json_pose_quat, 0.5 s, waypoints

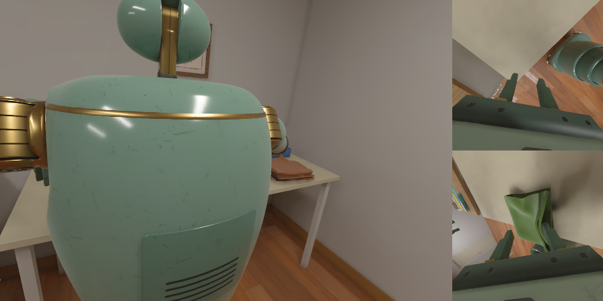R 470 -223 74, 0 70 -72, 0 -72 -70, 60. L 455 269 185, 1 0 -100, -87 -50 -1, 40. Base. Camera -394 134 564, 80 -51 -31, -50 -86 11
{"right": {"position": [0.470, -0.223, 0.074], "rotation": [0.376, -0.927, -0.001, 0.001], "gripper": 0.060}, "left": {"position": [0.455, 0.269, 0.185], "rotation": [0.004, -0.865, 0.502, -0.005], "gripper": 0.040}, "base": [0.000, 0.000, 0.000]}

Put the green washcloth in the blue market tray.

{"right": {"position": [0.471, -0.247, 0.099], "rotation": [0.341, -0.940, 0.000, 0.002], "gripper": 0.063}}
